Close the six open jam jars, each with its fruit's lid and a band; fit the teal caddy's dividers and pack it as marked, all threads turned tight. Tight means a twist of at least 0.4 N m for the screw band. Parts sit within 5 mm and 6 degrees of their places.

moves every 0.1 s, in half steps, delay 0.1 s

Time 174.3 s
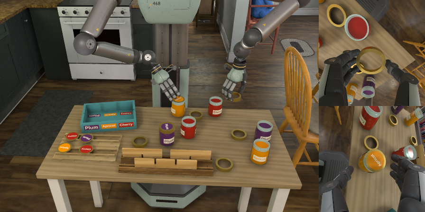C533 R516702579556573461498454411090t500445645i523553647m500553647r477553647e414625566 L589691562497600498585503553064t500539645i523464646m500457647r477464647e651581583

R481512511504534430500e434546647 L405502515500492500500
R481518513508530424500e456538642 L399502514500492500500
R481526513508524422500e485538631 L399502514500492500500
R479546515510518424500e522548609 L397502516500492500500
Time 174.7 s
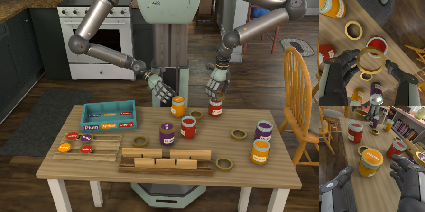C533 R512704581573543447457468416090t500445645i523553647m500553647r477553647e400635596 L569692565497600498582503557064t500539645i523464646m500457647r477464647e639589562

R481556513512512433500e551554593 L397502516500492500500
R491550510508506456500e550542569 L397502514500492500500e361526410
R498538508503502482500e536526540 L399502514500492500500e354512422
R500520502 L403502515500492500500e353498438
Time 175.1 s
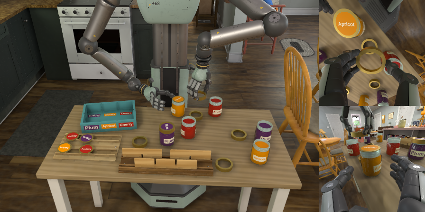C533 R509714584580510441441499420090t500445645i523553647m500553647r477553647e408645617 L546693568497600498578503562064t500539645i523464646m500457647r477464647e611598541

R500504500500500500500 L409502513500492500500e366492455
L433502510500494500500
L460500508
R502500502 L484500507
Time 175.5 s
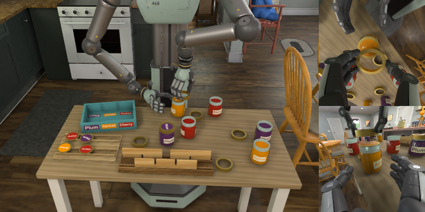C533 R509716584580509441440500420090t500445645i523553647m500553647r477553647e410647618 L527694570498600498575503566064t500539645i523464646m500457647r477464647e584598531

hold
hold
hold
hold
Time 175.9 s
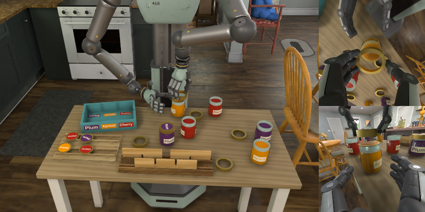C533 R509716584580509441440500420090t500445645i523553647m500553647r477553647e410647618 L525694571497600498575503566064t500539645i523464646m500457647r477464647e581599531

hold
R502498500
R504500500
L502500500
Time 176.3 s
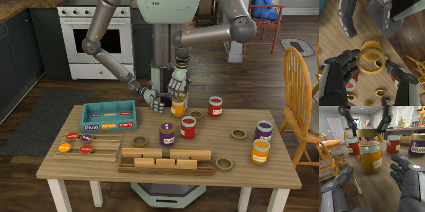C533 R509716584580509441440500420090t500445645i523553647m500553647r477553647e410647618 L525694571497600498575503566064t500539645i523464646m500457647r477464647e581599531

hold
hold
R502498502 L502498502
R508498498
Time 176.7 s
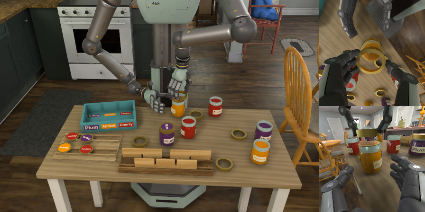C533 R509716583580509441440500420090t500445645i523553647m500553647r477553647e411647618 L525694571497600498575503566064t500539645i523464646m500457647r477464647e582599531

R516500495
R529502488
R537502480
R541502474
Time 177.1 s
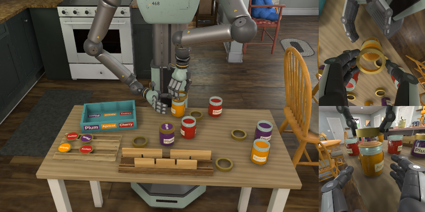C533 R514717581580509441441500420090t500445645i523553647m500553647r477553647e413648618 L525694571497600498575503566064t500539645i523464646m500457647r477464647e582599531

R537502474
R529502482
R519502489t500504500m500499500r500499500
R512500493t500507500i500496500m500496500r500496500
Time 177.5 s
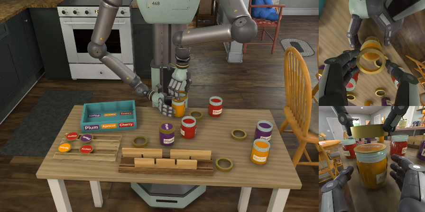C533 R521717576580509441440500420090t500445645i523553647m500553647r477553647e418650615 L525694571497600498575503566064t500539645i523464646m500457647r477464647e582599531

R510500495t500510500i500493500m500492500r500492500
Rt500510500i500490500m500490500r500490500
Ri500489500m500489500r500489500
Rt500505500i500489500m500489500r500489500
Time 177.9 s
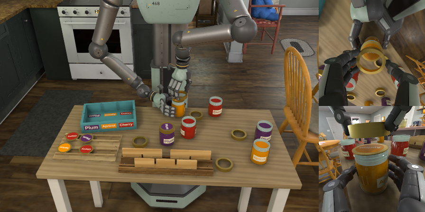C533 R522718575580509441440500420072t500455645i523546647m500545647r477545647e419651615 L525694571497600498575503566064t500539645i523464646m500457647r477464647e582599531

Rt500504500i500489500m500501500r500501500
R502498502t500494500i500498500m500500499r500500499
Rt500510499i500496499m500494499r500494499
Rt500525496i500488498m500485498r500485498
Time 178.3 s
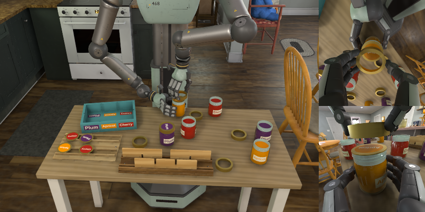C533 R522718575580509441440500420070t500454645i523540647m500542647r477542647e419651615 L525694571497600498575503566064t500539645i523464646m500457647r477464647e582599531

Rt500536491i500481496m500480497r500480497
Ri500481496
Rt500537489i500477495m500477496r500477496
L500500504
Rm500477496 L496510508
L493520514
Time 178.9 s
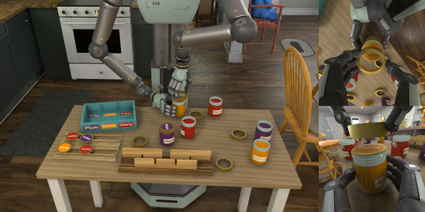C533 R523718575580509441440500420064t500457645i523538647m500539646r477539646e419651615 L525694571497600498575503566064t500539645i523464646m500457647r477464647e582599531

L493524514
L493526510
L496522506
L500518504
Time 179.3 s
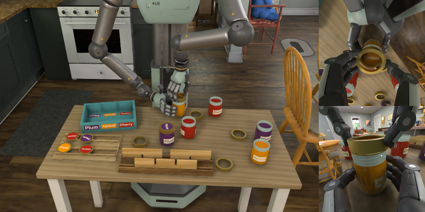C533 R522718575580509441440500420064t500457645i523538646m500539646r477539646e419651615 L523699573497600498575503566064t500539645i523464646m500457647r477464647e580603532

hold
hold
hold
L500504500500524500500
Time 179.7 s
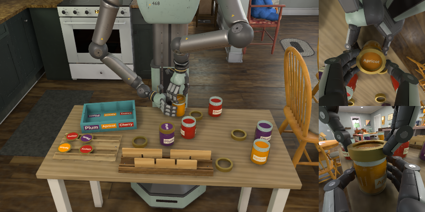C533 R523718575580509441440500420064t500457645i523538646m500539646r477539646e419651615 L523701573497600498575504566064t500539645i523465646m500457647r477465646e580605533

L502504498500550500500e496486496
L502504498500576498500
L502504498500598498500
L500504498500604500500e489474489
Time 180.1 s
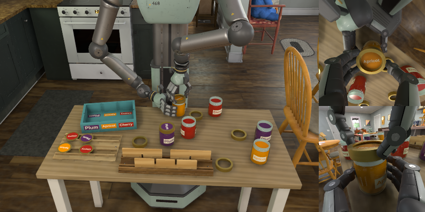C533 R523718575580509441440500420064t500457645i523538646m500539646r477539646e419651615 L523701573496600499593504537064t500539645i523464646m500457647r477465646e579602532

L500504498500608500500
L500504498500608498500
L500504500500606498500
L500504500500606498500e468472490
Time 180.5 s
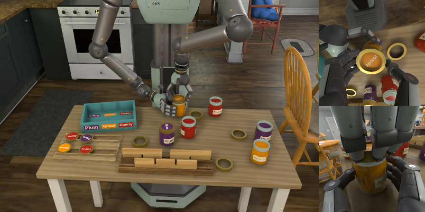C533 R523718575580509441440500420064t500457645i523538646m500539646r477539646e419651615 L523701573496600501592504460064t500539645i523464646m500457647r477465646e577597529

L500504500500608498500
L500504500500608500500
L500504502500608500500e486498499
L500504502500608500500
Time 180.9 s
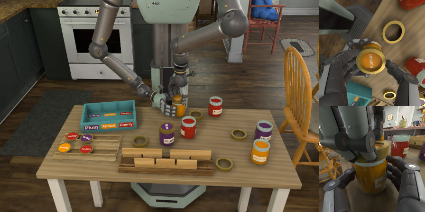C533 R522718575580509441440500420064t500457645i523538646m500539646r477539646e419651615 L523701572498600504536504407064t500539645i523464646m500457647r477465646e571591527

L500504502500606500500e480502503
L500504504498606500500e482504501
L502504504498608500500
L502504504500608500500e482500501
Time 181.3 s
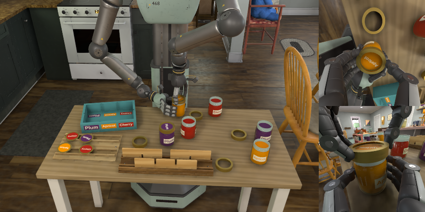C533 R522718575580509441440500420064t500457645i523538646m500539646r477539646e419651615 L522702572501600503458503409064t500539645i523464646m500457647r477465646e568591527

L502504504500608500500e486506503
L504504504498608500500e486504501
L506504504498608500500e494512504
L506504504500606500500
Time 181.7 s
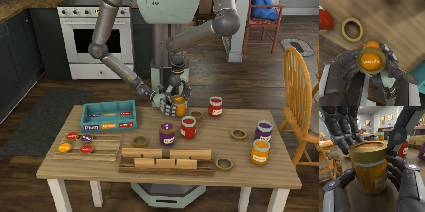C533 R522718575580509441440500420064t500457645i523538646m500539646r477539646e419651615 L522702573503600501406503467064t500539645i523465646m500457647r477465646e563591528

L506504502500608500500e502506500
L506504502500608500500
L506504502500608500500e506506500
L506504500500608500500e514510501
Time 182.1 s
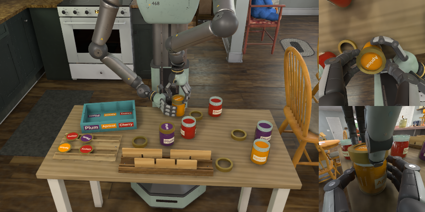C533 R522718575580509441440500420064t500457645i523538646m500539646r477539646e419651615 L522702574503600498410503544064t500539645i523465646m500457647r477465646e562591528

L508504500500604500500t500471492i500515497m500519497r500514497e516506499
L508504500500588500500t500490499i500505500m500507500r500505500e510498497
L506502500502564500500t500501500i500499500m500499500r500499500
L504500500502538500500
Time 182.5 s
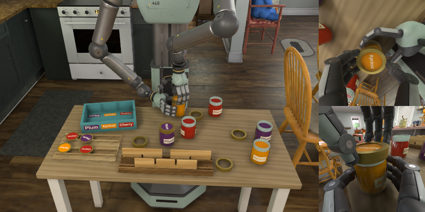C533 R522718575580509441440500420064t500457645i523538646m500538646r477539646e419651615 L522702574501600496463504593065t500540645i523465646m500458647r477465646e563592528

L504500500i500499500m500499500r500498500
Lt500499500i500499500m500499500
L502498502500496500500t500501500i500497500m500496500r500497500
L502498502500476500500t500505500i500490500m500493500r500491500
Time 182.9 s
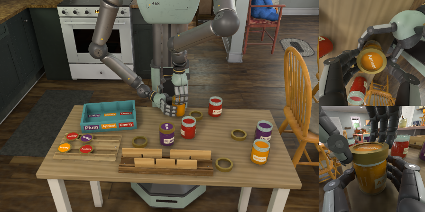C533 R522718575580509441440500420064t500457645i523538646m500538646r477539646e419651615 L523702573500600497479503598069t500543645i523463646m500456647r477463646e563591528

L500498502500452500500t500508500i500488500m500493500r500490500
L498500502498426500500i500492500r500492500
L498500502498406500500t500503500i500497500m500499500
L498498500500400500500m500501500
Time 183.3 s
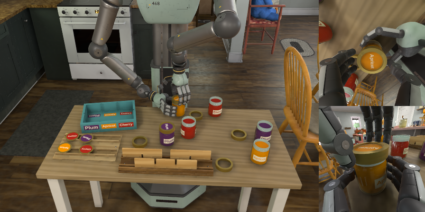C533 R522718575580509441440500420064t500457645i523538646m500538646r477539646e419651615 L523702573502600497447503585082t500549645i523453647m500449647r477454646e565593528

L498498500500398500500m500502500
L500500500498396500500m500503500
L500500500498396500500
L500498500500396500500
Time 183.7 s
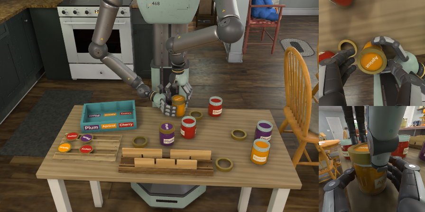C533 R522718575580509441440500420064t500457645i523538646m500538646r477539646e419651615 L522702573503600499403503524081t500549645i523452647m500451647r477453646e569599530

L498498500500396500500
L500500500500396500500
L502500500498398500500e518508505
L502500500498396500500e506490496
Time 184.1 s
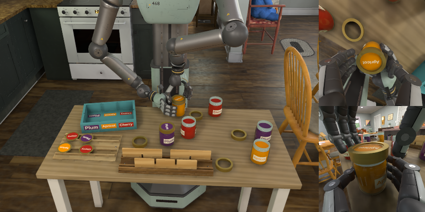C533 R522718575580509441440500420064t500457645i523538646m500538646r477539646e419651615 L522702573503600502414504449080t500549645i523452647m500452647r477453646e575603532

L500498500500396500500
L502498502500396500500
Ri500478496 L504498502500396500500e526516509
L502500502500398500500e520510507
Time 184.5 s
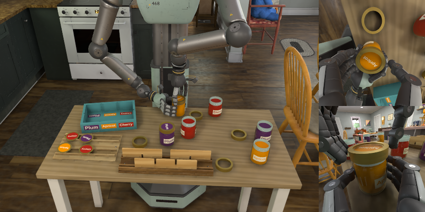C533 R522718575580509441440500420064t500457645i523538646m500538646r477539646e419651615 L523702572501600503476503403080t500549645i523452647m500452647r477453646e578604532

L502500502500400500500t500499500i500502500m500501500r500502500e510496501
L502500502500414500500t500495500i500505500m500505500r500506500
L502498502500438500500t500492500i500509500m500508500r500509500
L502498502500466500500t500489500i500511500m500511500r500511500
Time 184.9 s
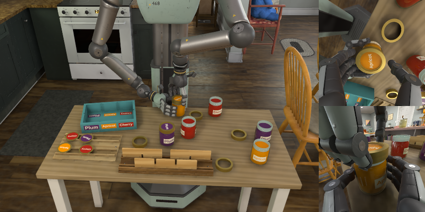C533 R522718575580509441440500420064t500457645i523538647m500538646r477539646e419651615 L523702572498600503546504411077t500548645i523454647m500453647r477455646e582605533

Lt500491500i500512500m500506500r500511500
Lt500495500i500511500m500499500r500511500
Lt500488498i500504499m500508499r500505499
L500500500t500473494i500510498m500516498r500511498
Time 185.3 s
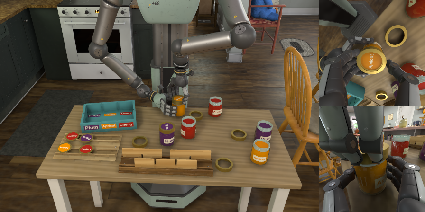C533 R522718575580509441441500420064t500457645i523538647m500538646r477539646e419651614 L523702573498600503559504419067t500542645i523464647m500457647r477464647e583606534

Lt500462488i500516496m500522496r500517496
Lt500464489i500517497m500522497
Lt500463488i500520496m500525496r500520496
L500498502500504500500
L500498502500522500500e490488493
L500500500500546500500
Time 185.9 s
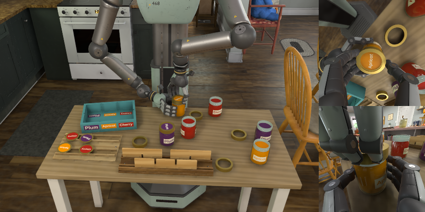C533 R522718575580509441441500420064t500457645i523538647m500538646r477539646e419651615 L523702572498600503556504417064t500539644i523464646m500457647r477465646e583606534

L500500500500572500500
L498500502498592500500
L498500502498600500500
L500500502500600500500e469476488
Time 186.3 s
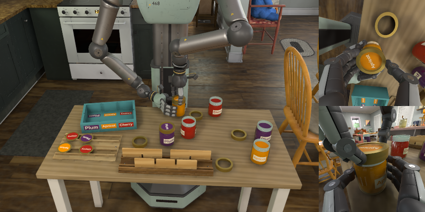C533 R523718575580509441440500420064t500457645i523538647m500538646r477539646e419651615 L523702572500600503502503400064t500539644i523464646m500457647r477465646e579603532

L500500502500602500500
L500500502500600500500
L502500502500600500500
L502500502500602500500
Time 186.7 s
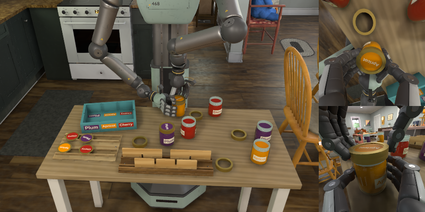C533 R522718575580509441440500420064t500457645i523538647m500538646r477539646e419651615 L522702573502600503433504426064t500539644i523464646m500457647r477465646e572598529

L502500502500600500500e466474494
L504500502500600500500
L504500502500600500500
L504500502500598500500
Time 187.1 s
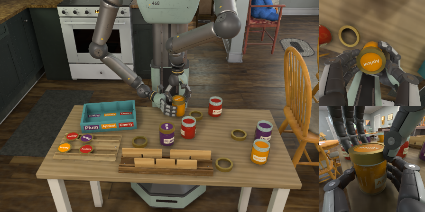C533 R523718575580509441440500420064t500457645i523538647m500538646r477539646e419650615 L522702573504600500400504492064t500539644i523464646m500457647r477465646e565593528

L504500502500582500500e496500500
L504500502500562500500
L504500500500534500500e508506500
L504500500500514500500
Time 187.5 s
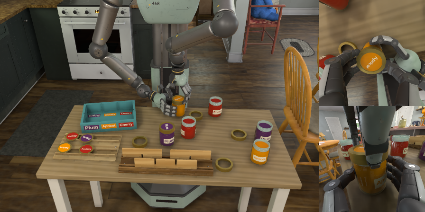C533 R522718575579509440440500420064t500457645i523537647m500538646r477539646e419651615 L522702573503600499411503544064t500539644i523464646m500457647r477465646e562592528

hold
hold
Rt500529494i500484498m500483497r500483498 L502500500498498500500
Rt500510500i500494500m500494500r500494500 L502498500498492500500
